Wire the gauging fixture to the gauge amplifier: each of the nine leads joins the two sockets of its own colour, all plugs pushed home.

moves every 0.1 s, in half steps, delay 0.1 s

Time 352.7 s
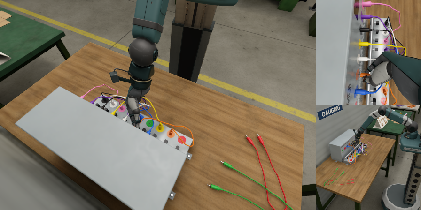C556 R486618309513556418458578547001t513536624i515559627m507545563e518503396

Rt503518494i503479492
R496498495500500500500t503520493i504477491
hold
hold
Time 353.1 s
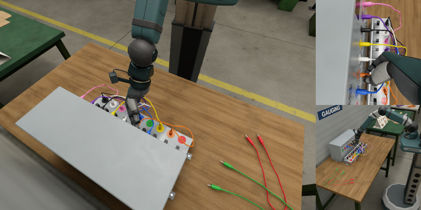C556 R486618308513556418458578547000t513537625i516559627m507545562e518504396

hold
R499500498484506503500t503517493i499479491m500499501
R503504501472512505500t502509497i498486495m500499505
R506506505466514505500t501500499i497497498m500499508
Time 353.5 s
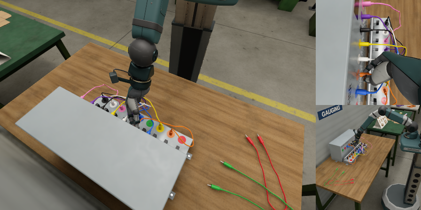C556 R486618309511554417459579545000t514537625i521558627m507545563e518503396

R506506505463514503500t500497500i496502499m500501508
R506508506463514503500i498503499m500500506
R507508508467512502500t500499499i498502499m500499505
R504506507477508501500i498502499
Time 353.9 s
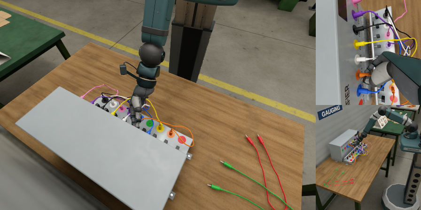C556 R486618309501532405460587529004t515533625i517560626m507545571e518504396

Ri497501499
hold
Rt500505499i500496499m500500499
Rt501516495i502485495m500500497
